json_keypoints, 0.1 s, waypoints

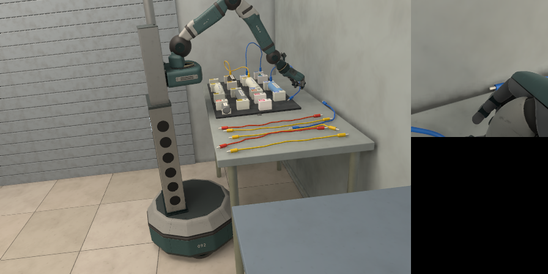R 675 -93 881, 33 42 -84, 60 -78 -15, 11, tips 15 29 125, 15 65 126, 6 44 75. Base. Camera -169 -1700 1371, 16 91 -39, 97 -22 -10
{"arm": {"points": [635.1, -144.2, 982.3, 665.9, -81.4, 883.6, 684.4, -105.5, 878.8], "thumb": [14.8, 28.7, 124.7], "index": [15.3, 65.2, 125.7], "middle": [6.3, 43.6, 74.7]}, "base": [0.0, 0.0, 0.000]}

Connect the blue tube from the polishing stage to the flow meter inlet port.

{"arm": {"points": [638.0, -128.2, 955.6, 663.1, -64.8, 855.6, 682.1, -88.7, 850.0], "thumb": [14.6, 28.7, 124.7], "index": [15.8, 65.0, 125.0], "middle": [6.2, 43.6, 75.0]}}
